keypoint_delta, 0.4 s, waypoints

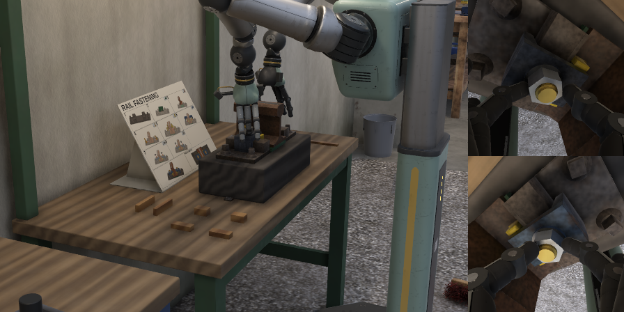R 114 547 2259, -8 98 -17, 85 16 50, 22, tips 0 -16 141, 23 85 142, 0 24 147, -23 78 145. L 46 554 2091, 8 98 17, -6 -17 98, 32, tips 0 26 145, 23 -78 145, 0 -24 146, -23 -77 145. Base. Camera 752, 0 30 95, 100 0 0

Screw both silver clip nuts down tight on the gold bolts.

R500499500477496486524505514t500483504i500513491m500509500r500521487 L499498499499497519501504483t500508500i500482488m500491499r500479487 B500500500
